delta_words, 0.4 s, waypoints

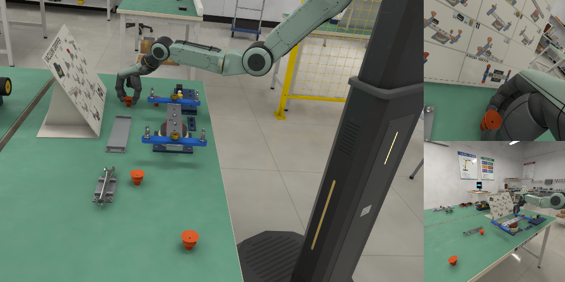R -258 598 1358, -4 100 2, -88 -4 47, 26, tips 20 32 149, 31 77 150, 8 77 150, -13 49 80. Base. Camera 1432, 6 48 87, 99 -11 0

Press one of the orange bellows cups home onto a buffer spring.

R right 0 close 17t501511498i499495499m500496498r500500496 B500500499
